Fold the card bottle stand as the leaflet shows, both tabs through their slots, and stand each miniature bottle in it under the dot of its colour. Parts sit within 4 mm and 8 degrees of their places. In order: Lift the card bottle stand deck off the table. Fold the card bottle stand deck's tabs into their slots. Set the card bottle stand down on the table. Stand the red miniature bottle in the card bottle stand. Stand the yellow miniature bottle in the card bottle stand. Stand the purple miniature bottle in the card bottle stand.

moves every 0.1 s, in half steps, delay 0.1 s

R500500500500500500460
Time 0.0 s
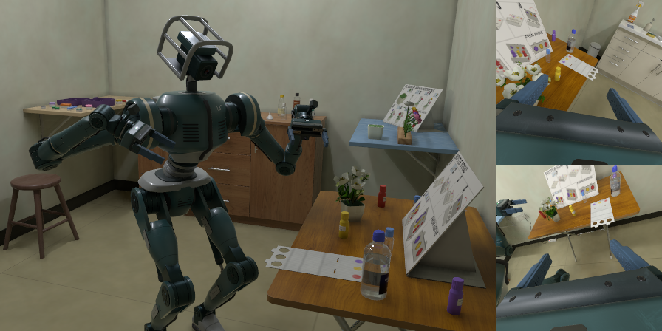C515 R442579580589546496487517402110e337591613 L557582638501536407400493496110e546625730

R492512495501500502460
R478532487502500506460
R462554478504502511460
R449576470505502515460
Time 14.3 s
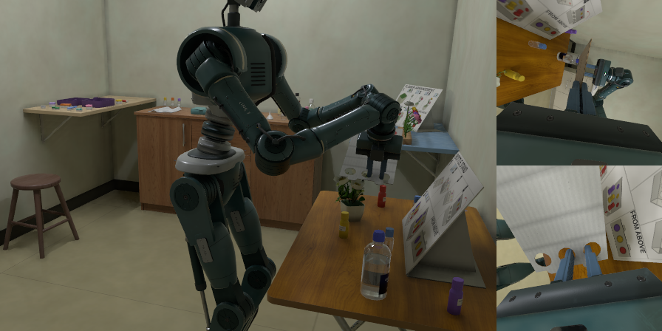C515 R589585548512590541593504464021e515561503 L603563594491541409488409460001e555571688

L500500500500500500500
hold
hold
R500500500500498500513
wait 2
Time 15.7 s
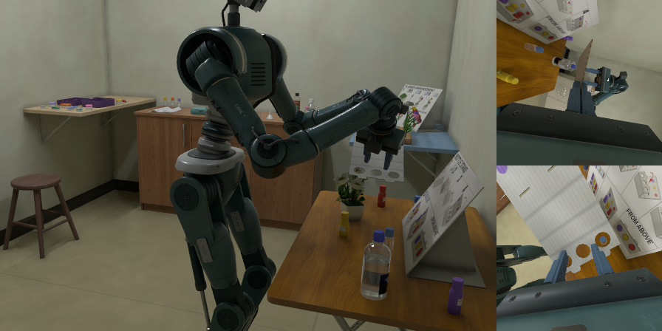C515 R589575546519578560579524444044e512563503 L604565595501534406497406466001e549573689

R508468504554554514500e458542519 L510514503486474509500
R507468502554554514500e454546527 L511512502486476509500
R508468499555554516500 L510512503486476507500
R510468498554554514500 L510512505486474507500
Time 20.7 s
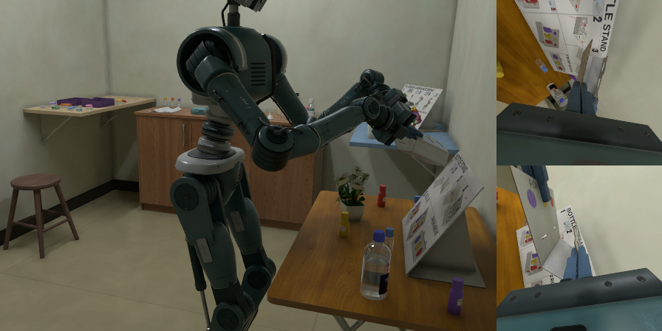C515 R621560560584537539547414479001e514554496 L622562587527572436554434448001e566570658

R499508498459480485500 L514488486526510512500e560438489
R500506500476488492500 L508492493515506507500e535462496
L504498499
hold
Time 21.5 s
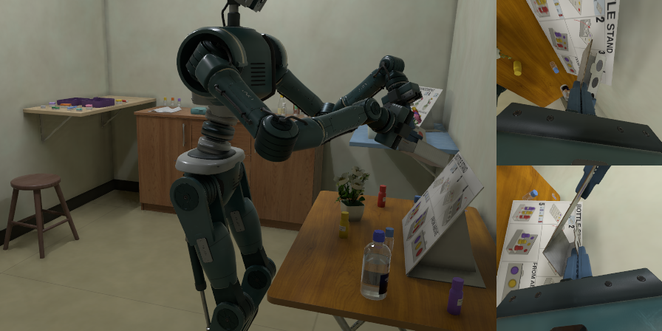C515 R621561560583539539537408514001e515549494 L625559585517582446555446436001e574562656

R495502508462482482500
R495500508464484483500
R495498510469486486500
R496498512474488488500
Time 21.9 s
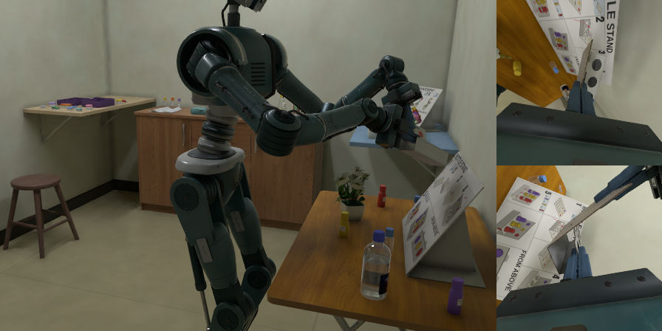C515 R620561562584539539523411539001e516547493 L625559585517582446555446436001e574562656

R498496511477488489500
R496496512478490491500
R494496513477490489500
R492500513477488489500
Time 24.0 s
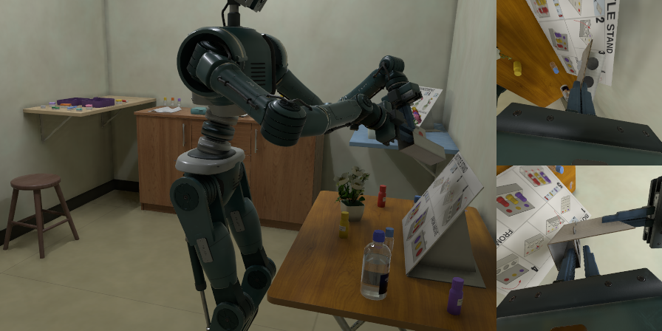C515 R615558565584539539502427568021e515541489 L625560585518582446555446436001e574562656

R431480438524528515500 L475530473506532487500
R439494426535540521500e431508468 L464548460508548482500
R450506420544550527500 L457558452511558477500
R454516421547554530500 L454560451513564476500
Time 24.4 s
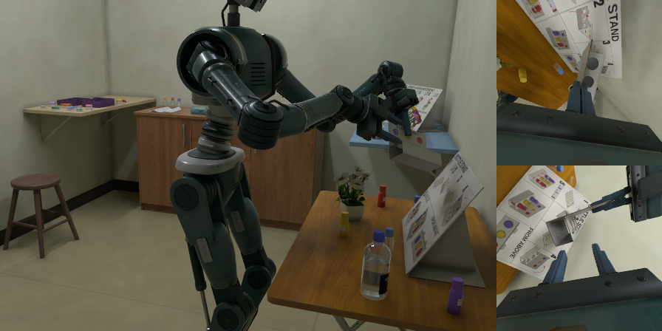C515 R603555553586541530520418554050e504542483 L620565580514583446536445424001e573563656

R452524426547556530500 L454560451513564476500
R451530428546556528500 L457558452510564475500
R447536430548556527500 L457558452510564475500
R444540433549556529500 L459556451512564474500e498502471
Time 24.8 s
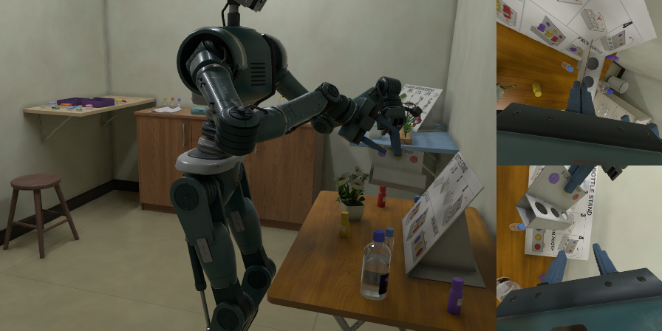C515 R593560537584552512551415509050e492545480 L611579569505586450487451414001e572564654

R442544438547554530500 L460556453512562474500
R440548441547554530500 L462556454512562474500
R439550443546554528500 L464558458512562474500
R437552444546554528500 L465558457510564475500
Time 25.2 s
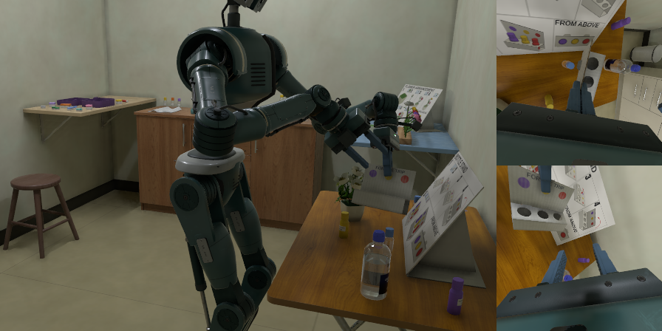C515 R580569524574567501561433457050e481544477 L602591559499591458441466427001e572564648

R438554446545554531500e451470488 L468556458511564477500
R436554447547556530500 L468558458513562476500
R437552448547554530500 L470560458512562474500
R437550450544552529500 L471562461510560475500
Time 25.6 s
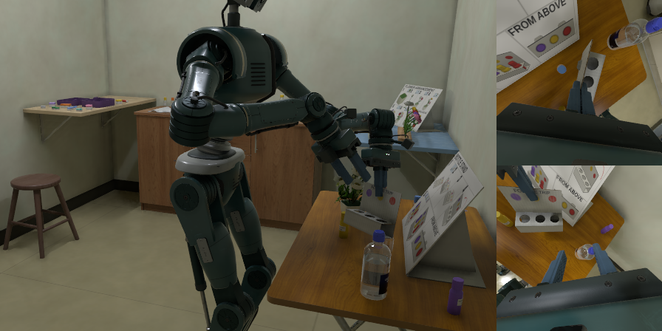C515 R567580512558581501546468417050e469538475 L595604550498594467409484461001e572562639

R446544456541548526500 L478566468509554478500
R465528474524530515500 L487560481506534487500
R488510490508510505500 L494552494
L497538499499502498500e483516493
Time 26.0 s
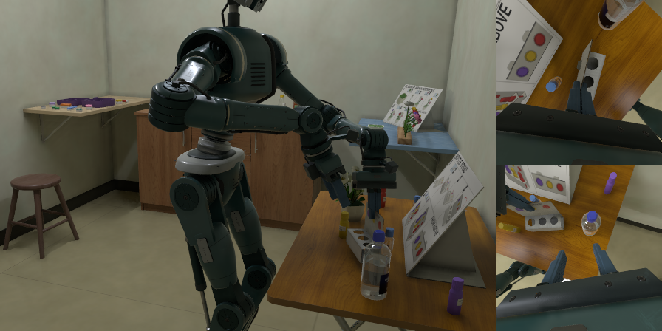C515 R556590503545589509519500402050e461531474 L591619544501597474400501497001e569561630

L500526500499500498519
R500500500
L500506500
hold
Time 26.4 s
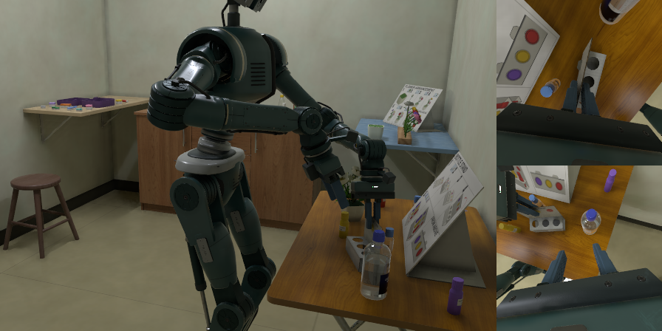C515 R556590503545589509519500402050e461531474 L590623544502596474400501498014e567563629

hold
hold
L501474508
L503446520500500500530
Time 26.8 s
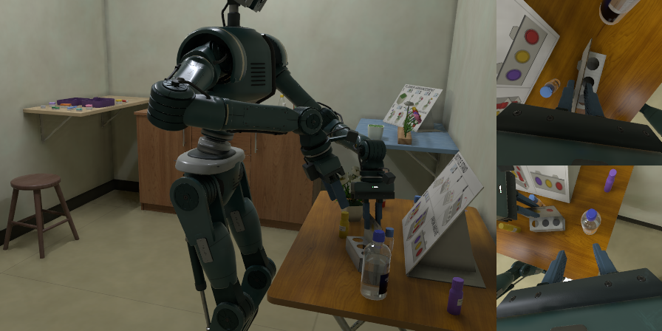C515 R556590503545589509519500402050e461531474 L590622544502596474400501497020e568563630

L517434543
L533442562499498503500
L553464581
L569484590498498501500
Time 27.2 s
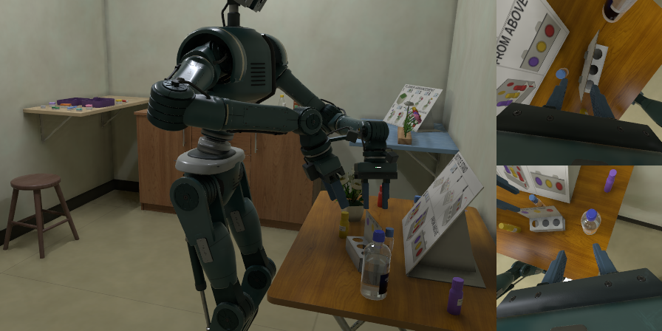C515 R556590503545589509519500402050e461531474 L595610554502596472400501496047e572561639

L576500592498496501500
L577502589
L578504591498498501500
L577504589497496499500e503492556
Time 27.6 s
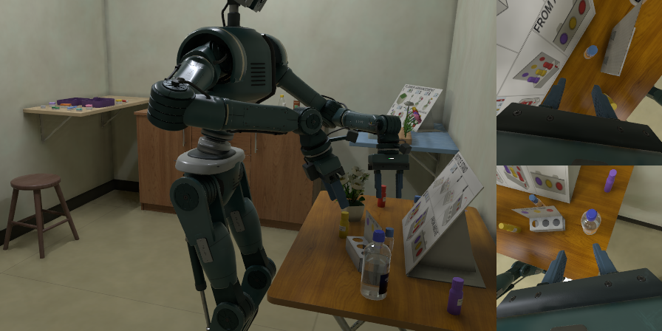C515 R556590503545589509519500402050e461531474 L611609573502596471400501494050e576559655

L576508594e499494551
L573510595498496501500
L567510597498496501500
L562512601498496501500
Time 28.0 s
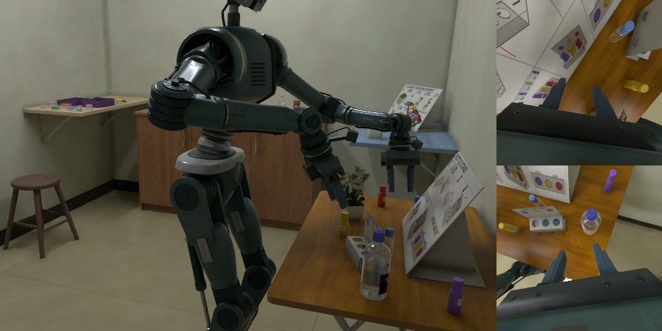C515 R556590503545589509519500402050e461531474 L629611596503595469400501491050e577556669

L553512604498496501500
L543514608498496501500
L530516613497494499500
L518518615
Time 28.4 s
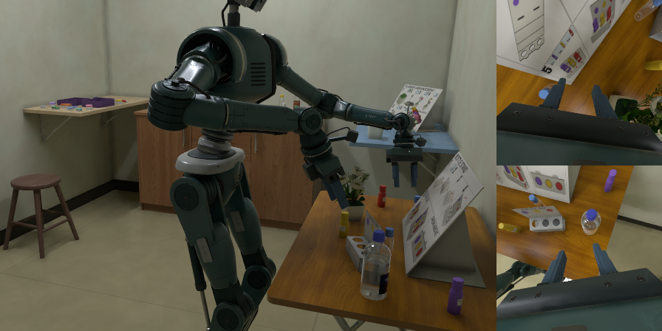C515 R556590503545589509519500402050e461531474 L638614616504595468401500489050e576554677

L505516615500496500500
L495516617498496501500
L484518614498496501500
L476518611498496501500
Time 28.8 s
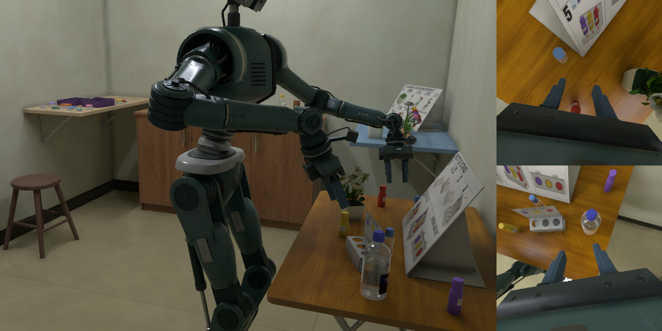C515 R556590503545589509519500402050e461531474 L638617641505594467401500485050e570552691

L476514592
L480510567500498500500
L488506536
L496502512
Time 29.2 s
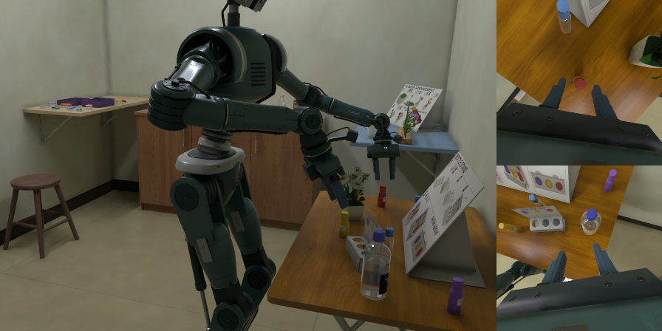C515 R556590503545589509519500402050e461531474 L633620659506594467401500483050e562549704

hold
hold
L497522497500500500492
L494544494
L494550489
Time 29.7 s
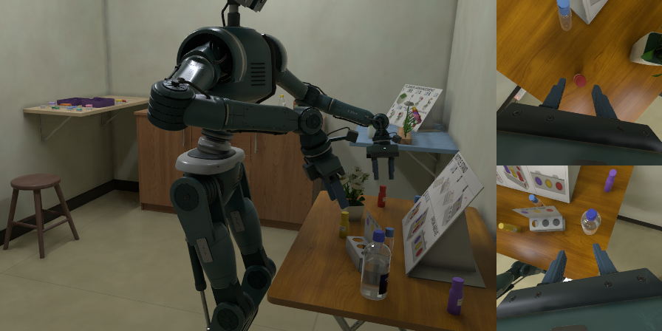C515 R556590503545589509519500402050e461531474 L633623659506594466401500483044e562551703

L500538489
L502522493
L501508497
hold
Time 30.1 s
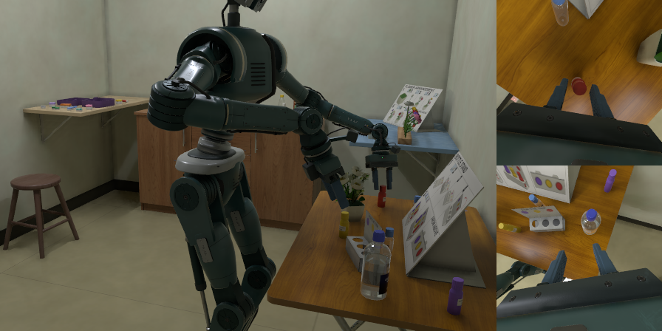C515 R556590503545589509519500402050e461531474 L633630657506594467401500483042e563554700

L500500500500500500460
L500500500500500500460
L500500500498500501462
hold
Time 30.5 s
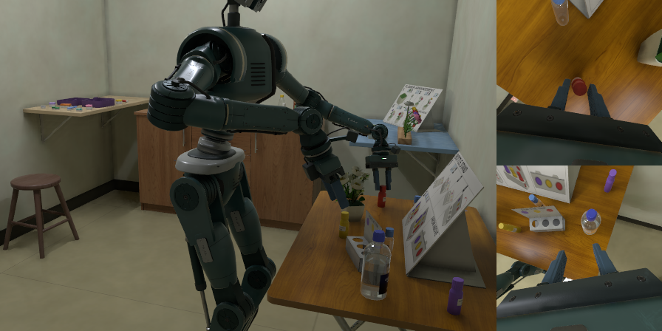C515 R556590503545589509519500402050e461531474 L633630657506594467401500483029e563554700

hold
hold
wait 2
L501472497502498499500
L502446489502496499500
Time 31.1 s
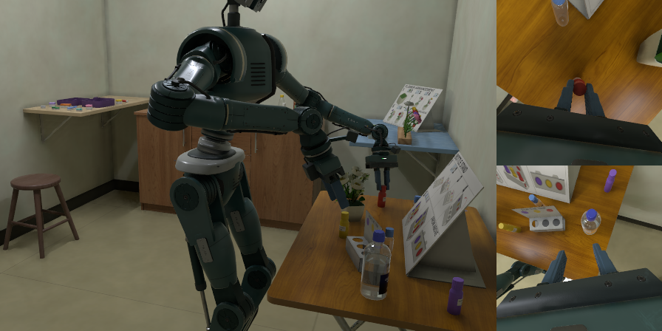C515 R556590503545589509519500402050e461531474 L633629657506594466401500483022e563553701

L510434456500488500500
L515438422500480500500e517500481
L513442402500474500500
L509444395500472500500
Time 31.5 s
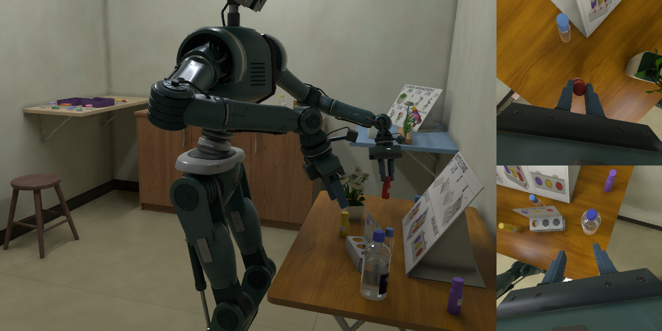C515 R556590503545589509519500402050e461531474 L635616646510594468404500473022e566551699

L497444393500472500500
L487446394500472500500
L477448394499472498500
L466452395500472500500
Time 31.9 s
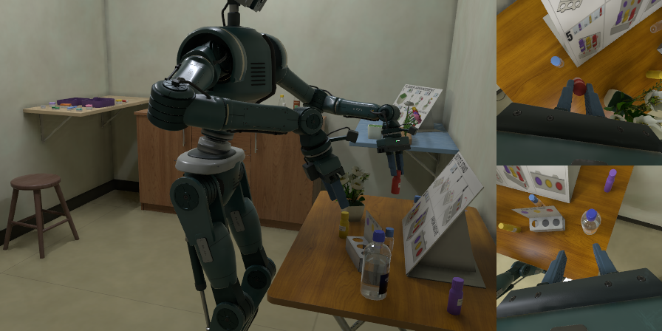C515 R556590503545589509519500402050e461531474 L634604623516594470412500453022e571553690

L456454397498472501500
L449458399498474501500
L443464401500476500500
L440468405500476500500
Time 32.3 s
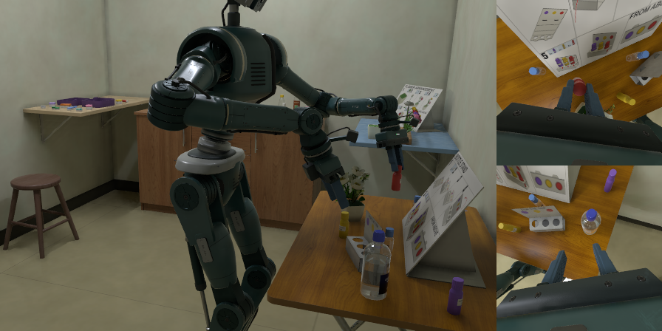C515 R556590503545589509519500402050e461531474 L624595601522594473422500437022e575555678

L434472405500476500500
L430478406500478500500
L427484405498478501500e497522410
L426490408498478501500e500510411
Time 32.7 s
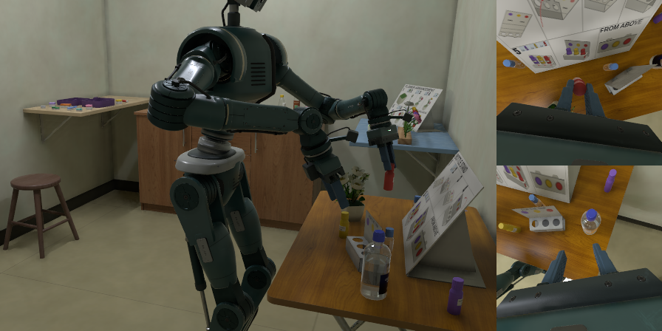C515 R556590503545589509519500402050e461531474 L609590580526594478434500425021e576559660

L422500407500480500500e505492413
L424506406500480500500e509476412
L427518409500482500500e502476412
L431530408498482501500e493478409
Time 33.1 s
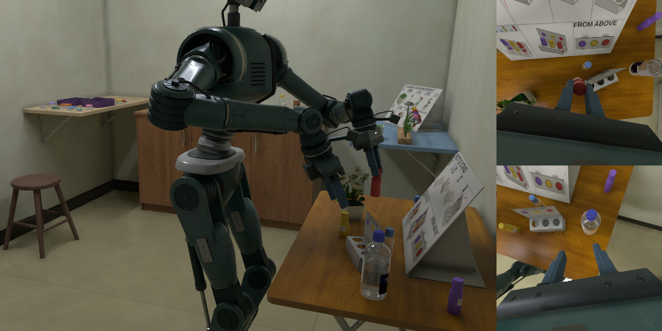C515 R556590503545589509519500402050e461531474 L593590560529594482446500416021e577556641

L439546407498482501500e479486406
L452558407498484501500
L467572414500486500500e456498414
L480582422501488502500e460486419
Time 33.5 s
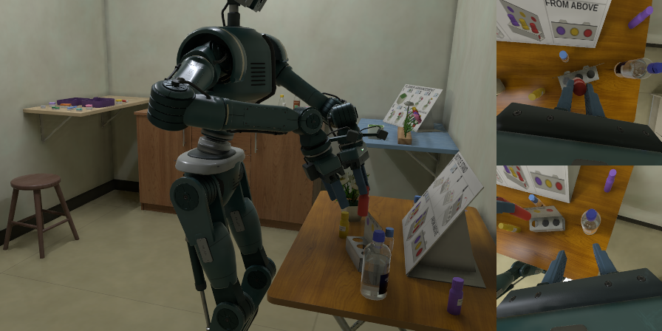C515 R556590503545589509519500402050e461531474 L581601541531594486457500410021e570554621

L504574447498492501500e473484444
L520560474
L518536491
hold
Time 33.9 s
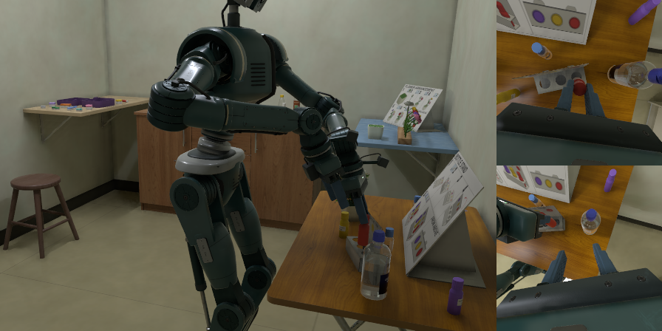C515 R556590503545589509519500402050e461531474 L582614531532594487462500407022e565552613

hold
hold
L510508503
L516518503
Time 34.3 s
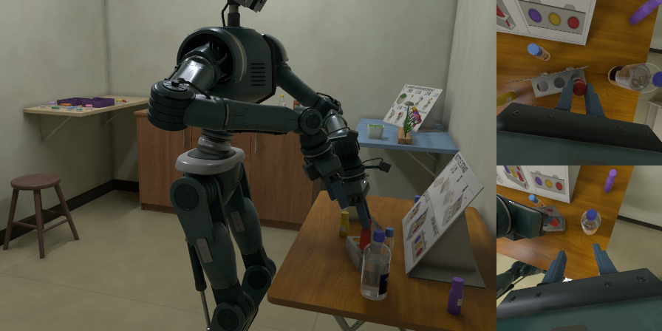C515 R556590503545589509519500402050e461531474 L583616531532594487462500408022e565552612

L511524502
L502528499
L499538498
L500548500
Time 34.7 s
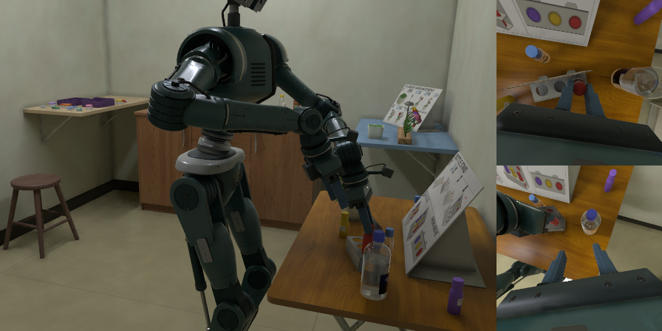C515 R556590503545589509519500402050e461531474 L585622531532594487462500408022e562554611

L500544500
L500532500500500500512
L497516499
hold
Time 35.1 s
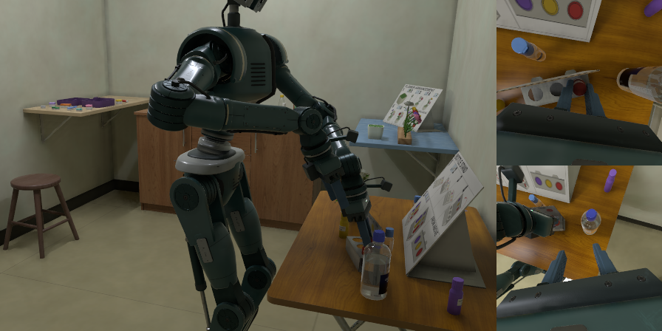C515 R556590503545589509519500402050e461531474 L585630531532594487462500408031e559556610

hold
hold
hold
L493474505
R501502504 L484446510
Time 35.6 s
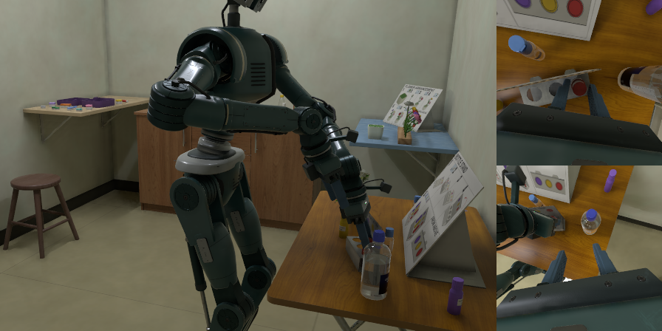C515 R556590503545589509519500402050e461531474 L585630531532594487462500408034e559556610

R505506519500498500500 L476422528
R510512539500496500500 L471416549499500498517
R517522566501494502500 L477420572
R521530588499492503500 L482430592501498497500
